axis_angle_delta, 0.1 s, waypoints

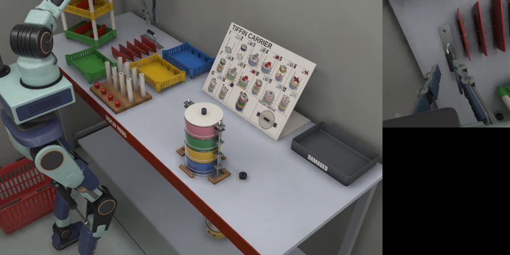R 683 271 123, 9 1 -100, -100 3 -9, 28. Base. Camera -352 -1361 1011, 48 61 -63, 79 -62 0

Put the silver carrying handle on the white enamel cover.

position: -0.1 -0.1 0.1; rotation: -0.20 0.11 0.97 0.8
base: 0.1 0.3 0.0
